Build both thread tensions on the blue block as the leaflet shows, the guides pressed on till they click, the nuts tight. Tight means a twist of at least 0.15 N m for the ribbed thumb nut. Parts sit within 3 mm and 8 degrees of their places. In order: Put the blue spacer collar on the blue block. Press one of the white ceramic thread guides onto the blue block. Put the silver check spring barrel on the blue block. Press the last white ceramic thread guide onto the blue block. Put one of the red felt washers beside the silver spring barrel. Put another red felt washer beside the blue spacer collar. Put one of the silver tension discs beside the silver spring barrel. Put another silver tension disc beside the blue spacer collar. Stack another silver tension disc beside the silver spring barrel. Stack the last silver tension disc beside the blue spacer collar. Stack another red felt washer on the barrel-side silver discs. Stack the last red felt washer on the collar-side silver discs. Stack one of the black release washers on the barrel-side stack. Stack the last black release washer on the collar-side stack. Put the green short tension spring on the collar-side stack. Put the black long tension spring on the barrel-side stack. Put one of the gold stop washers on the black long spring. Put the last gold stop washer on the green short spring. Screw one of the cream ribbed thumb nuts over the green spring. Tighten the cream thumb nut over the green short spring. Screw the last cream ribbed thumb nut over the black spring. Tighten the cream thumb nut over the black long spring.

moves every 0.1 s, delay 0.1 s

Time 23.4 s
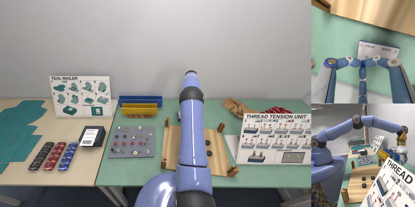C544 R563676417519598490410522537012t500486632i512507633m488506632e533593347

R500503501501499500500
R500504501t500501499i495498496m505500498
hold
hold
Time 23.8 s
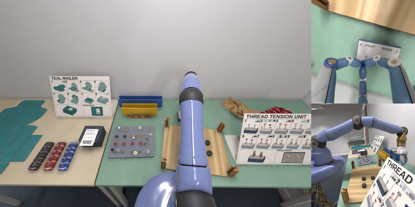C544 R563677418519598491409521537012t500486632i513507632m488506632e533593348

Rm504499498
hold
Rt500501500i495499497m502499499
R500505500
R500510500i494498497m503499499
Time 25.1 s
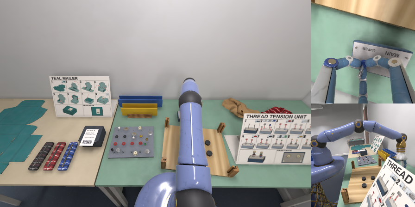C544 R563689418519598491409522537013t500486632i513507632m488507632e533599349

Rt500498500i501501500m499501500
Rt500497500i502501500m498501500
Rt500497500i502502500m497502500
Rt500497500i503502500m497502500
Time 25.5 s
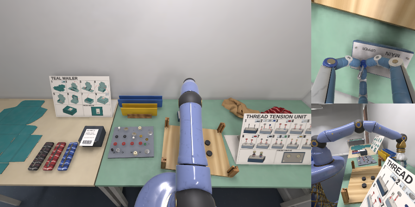C544 R563689418519598491409521537016t500484632i515508633m487507633e533599349

Ri502501500m497502500
Ri501501500
hold
hold
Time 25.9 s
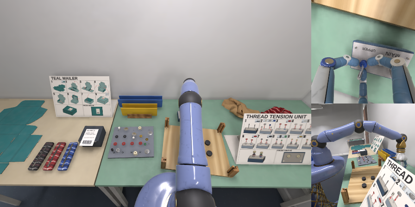C544 R563689418519598491409521537022t500481632i517509633m484510633e533599349

hold
R500487500t500499501
R500473500
R495459498
R487454497500501500500
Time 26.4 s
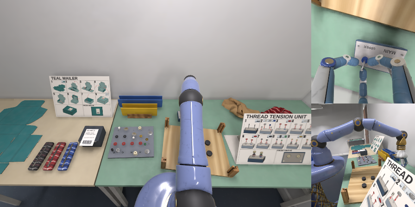C544 R563682417519598491409521537023t500481633i517510633m483510633e533596348

R471459494500503501500
R458471490500506502500
R450483488501507502500
R447491488502508502500e471478488
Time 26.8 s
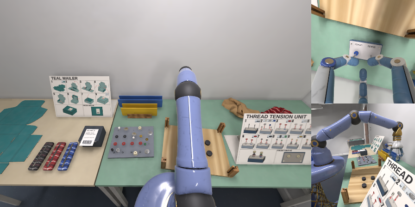C544 R550667414517598491411519542023t500480633i517510633m483510633e527584344

R446497487501508502500
R446500487501507502500
R446503487501507502500
R446505487502507502500
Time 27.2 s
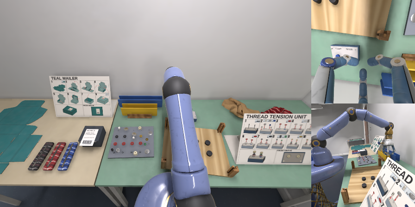C544 R527666409514599492416516551023t500480633i517510633m483510633e516576339

R446506487501507502500
R446506487501507502500
R447507487502508502500
R447509487502508502500
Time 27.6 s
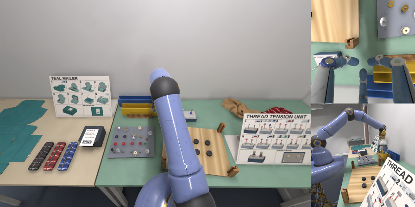C544 R504669404511599493421513560023t500480633i517510633m483510633e505573335

R447509487502507502500
R447510487502507502500
R447510487502507503500
R447510487502507503500
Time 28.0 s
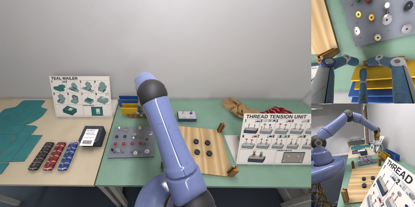C544 R481673398508600495428509569023t500480633i517510633m483510633e495573332

R447511488502507502500e473510492
R447512487502507502500e472512492
R447512487502507502500
R448512487502507502500
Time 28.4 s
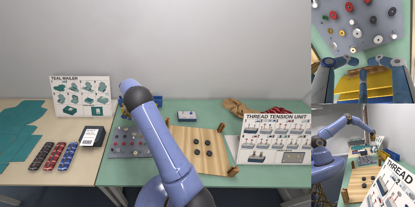C544 R462677394505600497435506575023t500480633i517510633m483510633e485577329

R451513489502507503500
R457514490502507503500
R470513493502506502500
R481511495502505502500
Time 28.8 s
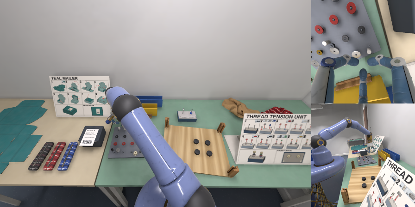C544 R439683389501600499444502583023t500480633i517510633m483510633e475584326

R491507498
R497503499
hold
hold
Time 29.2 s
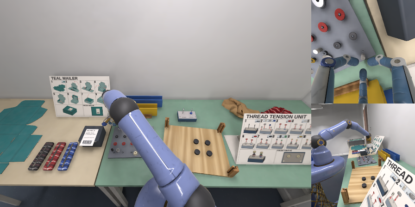C544 R436686388500600500447500585023t500480633i517510633m483510633e473586325

hold
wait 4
R502509501
R502517501
R501517500
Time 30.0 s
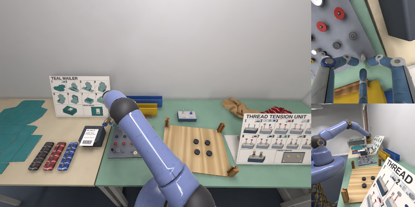C544 R436687388500600500446500584023t500480633i517510633m483510633e473587326

R500511499
R500510500
R500511500
R500510500
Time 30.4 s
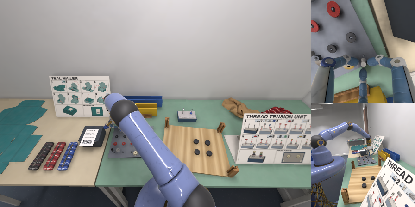C544 R436693388500600500447500584023t500480633i517510633m483510633e472590327

R501507500
hold
R500501500
Rt500503500i497499500m502498500
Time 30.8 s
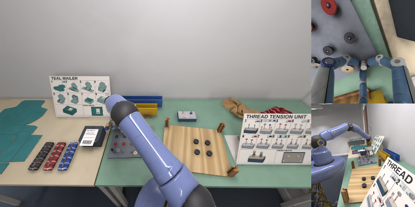C544 R436696388500600500447500585023t500480633i517510633m483510633e472592328

Rt500505500i495498500m504497500
Rt500505500i495497500
Rt500505500i495497500m505498500
Rt500505500i495497500m505498500
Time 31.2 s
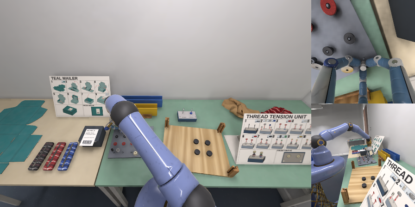C544 R436696388500600500447500584015t500485633i513508633m486508633e472592328

Rt500502500i499499500m505498500
Rt500501499i498499498m501499499
Rt500503497i495497496m503498497
Ri496497497
Rt500502498
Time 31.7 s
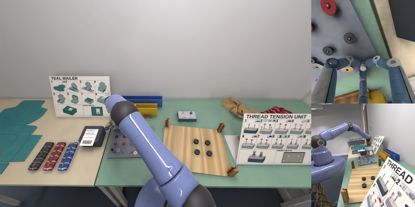C544 R436696388500600500447500585010t500487633i511507633m489506633e472592328

hold
hold
R500495500
R500490500
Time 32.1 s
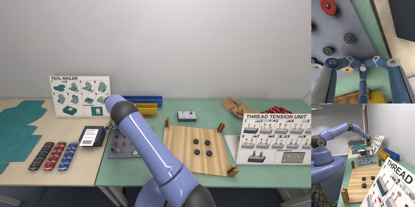C544 R436696388500600500447500584009t500487632i511506633m489506632e472592328

R502483501
R507479503499501500500
R519473509499505500500
R532471516500509500500
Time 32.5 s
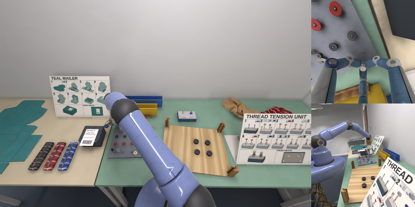C544 R437690389500600500447500585009t500487632i511506633m489506632e473588327

R542472520500511500500
R547476520500512499500
R551480519500512499500
R553483518499512500500
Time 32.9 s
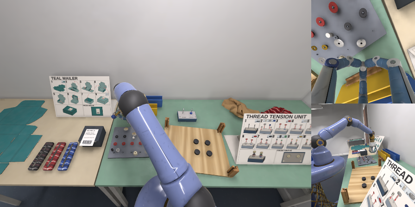C544 R453679396500600500460500592009t500487632i511506633m489506632e481580329

R554485517499512500500e521490506
R554488516500512500500
R555490514500512499500
R557492512500512499500
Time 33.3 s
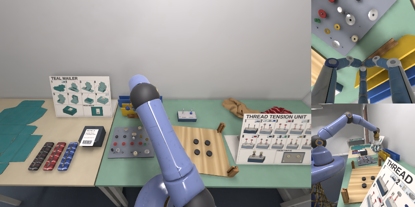C544 R476673403499600500476500597009t500487632i511506633m489506632e491576331

R557494511500512499500
R557496509500511500500
R557499508500511500500
R557501506500512499500
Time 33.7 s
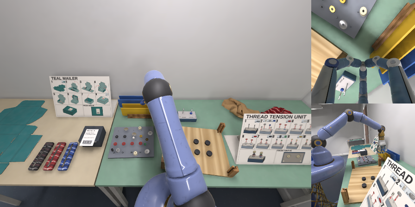C544 R500670408500600500493500600009t500487632i511506633m489506632e501574334

R557504504500512499500
R557507502500512500500
R557511500500512500500
R552516499500512499500
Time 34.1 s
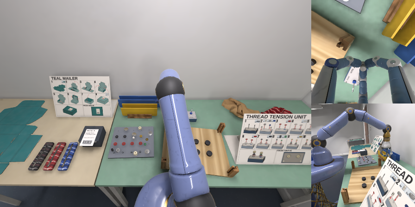C544 R524672410500600500511500599009t500487632i511506633m489506632e512574338

R540519498500512499500
R527520498501511500500
R513517499501509500500
R504513499500507499500
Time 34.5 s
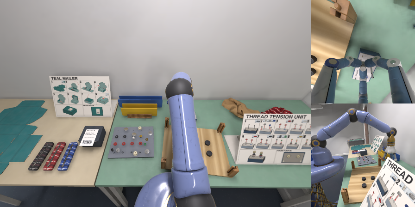C544 R541679409500600500528500596009t500487632i511506633m489506632e519578341

R500507500500505499500e495506502
Re496503501
hold
hold
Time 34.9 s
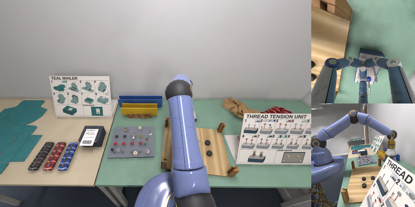C544 R542683409501600500535500594009t500487632i511506633m489506632e519581342

hold
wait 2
R497505499
R494510499
R496511500
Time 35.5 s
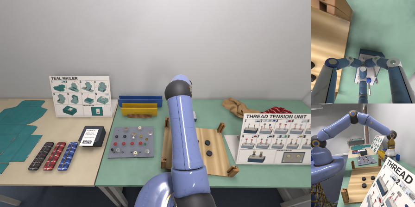C544 R542684409501600500535500594009t500487632i511506633m489506632e518581342

R500508501
R502505501
R502504500
R501504500
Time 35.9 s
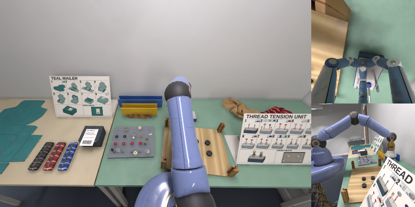C544 R541687409501600500535500594009t500487632i511506633m489506632e518583343

R501503500500500501500
hold
hold
hold
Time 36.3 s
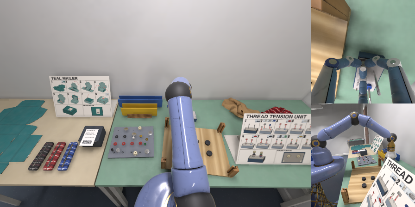C544 R542688409500600500535500594009t500487632i511506633m489506632e519584344

R500502500t500504499i494496496m505496496
R499503500t500505497i492495494m507495494
R499504500
R500504500
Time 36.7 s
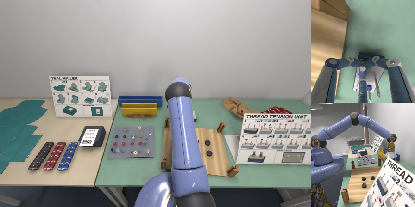C544 R541689409500600500535500594008t500487633i510506632m489505631e519584344

R500504499m506496496
R500504499t500506497i493495495m507496496
Ri492494494m508495494
Rt500507496i491494494m510495494
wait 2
R500500500
R500497500
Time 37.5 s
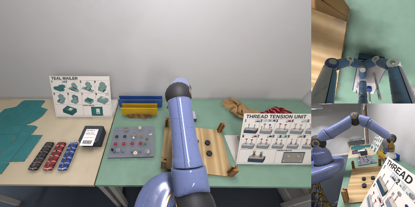C544 R541690409500600500535500594008t500488632i510506631m489505631e519585344

R500497500
Rt500506497i492494495m508495495
Rt500507495i491494493m509495493
Rt500508495
Rt500505497i494496496m506497496
Rt500502499i498498499m502499499
Rt500499500i501500500m499500500
Rt500499500i501501500m499500500
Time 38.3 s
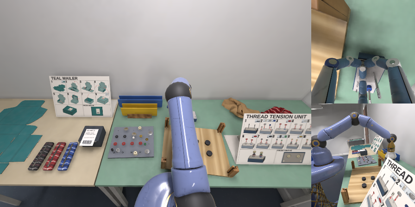C544 R541689409500600500535500594010t500486633i511506633m488506633e519584344

Rt500498499i501501499m499501499
Rt500498499i502501499m498501499
Rt500496500i503502500m497502500
Rt500497500
Ri503501500
Ri502501500m499501500
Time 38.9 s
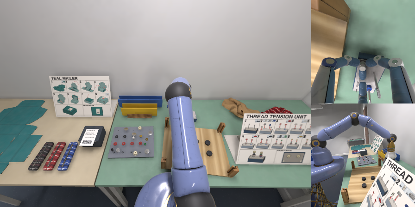C544 R541689409500600500535500594017t500483633i513508632m486507632e519584344

hold
Rm500501500
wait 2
R500487500t500495500i505503500m495503500
R498473499t500493500i506504500m494504500
R489463493500498500500i505503500
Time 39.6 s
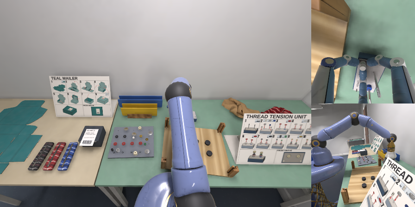C544 R541688409500600500535500594022t500480632i517509633m484509632e519583343

R478461486500497500500
R468465480500496500500
R461471476499496500500m499500500
R457479474499496500500
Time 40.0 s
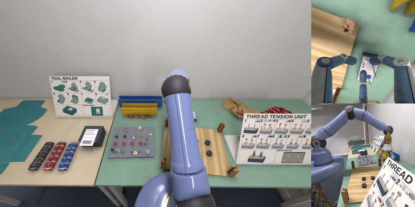C544 R535674405500600501532499595034t500475632i521512633m479512632e514571335

R455484473499497500500
R454488472499497500500
R453492471499496500500e477484475
R453496471499496500500
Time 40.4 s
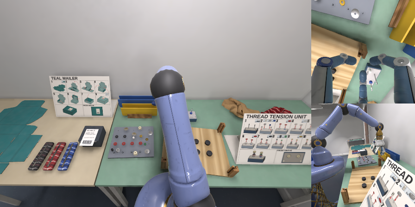C544 R515665393500600501526499597034t500475632i521512633m478512632e505560324

R453499471499496500500
R453501471499496500500
R453504472500496500500
R453507472500496500500
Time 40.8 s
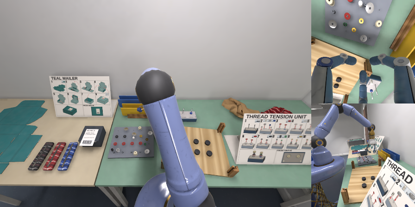C544 R495665381500600500520500598034t500475632i521512633m478512632e497555314

R454509472499497500500
R455511472499497500500
R455513472500496500500
R455516472500496501500
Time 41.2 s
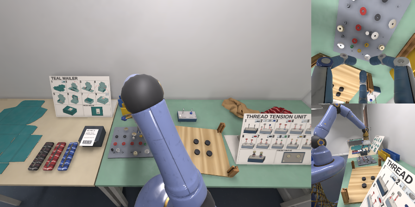C544 R475668369501600500516500599034t500475632i521512633m478512632e489554308

R456518473500496501500
R457520474500496501500
R458522475500496500500
R462524477500496500500
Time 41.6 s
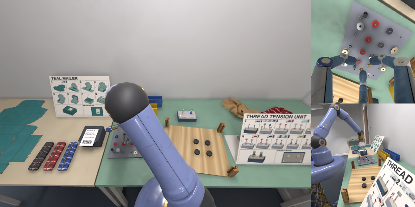C544 R457676358500600500510500600034t500475632i521512633m478512632e481557304

R468524480500496500500
R478521486500497501500
R486516491500498501500
R494509496
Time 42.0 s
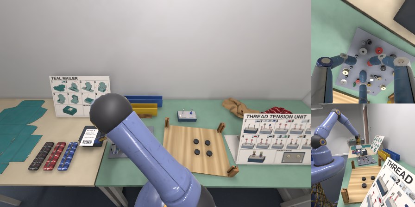C544 R443686349501600500505500600034t500475632i521512633m478512632e472564303

R498503499
R500500500
hold
hold
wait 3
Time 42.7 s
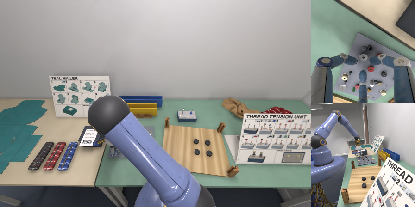C544 R441688348500600500504500600034t500475632i521512633m478512632e471565303

R500510500
R500519500
R500520500
R500515500
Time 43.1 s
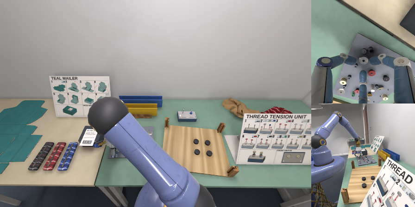C544 R441693348500600500504500600034t500475632i521512633m478512632e469567304

R500510500
R500506500
R500503500
hold
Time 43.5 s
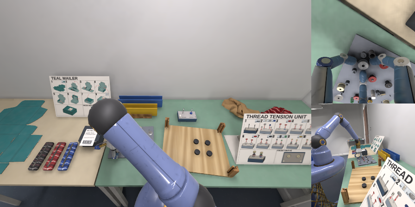C544 R441697348500600500504500600034t500475632i521512633m478512632e468570306

hold
Rt500503500i498499500m502499500
Rt500505500i496498500m504498500
Rt500505500m504498500
Rt500504500i496498500m504498500
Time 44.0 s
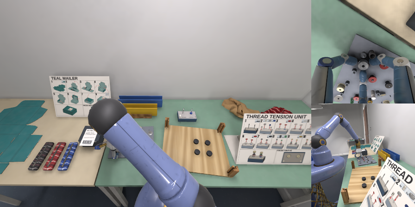C544 R441697348500600500504500600032t500476632i521512632m479512632e468571306

Rt500503500i496497500m504498500
Rt500503500i496497500m504498500
Rt500503500i496497500m504497500
Rt500499499i499499499m501499499
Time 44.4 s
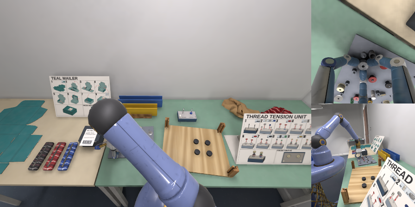C544 R441697348500600500504500600021t500482633i516509633m484509633e468571306

Rt500501498i496498497m503498497
Rt500502498m504498497
hold
Ri498499499m502500499
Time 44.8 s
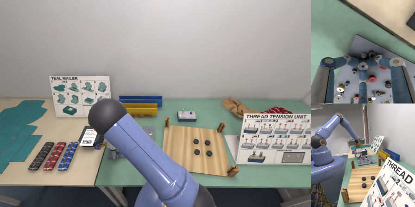C544 R441697348500600500504500600020t500481632i515508632m485508632e468571306

Rt500501500
hold
Rm502499499
hold
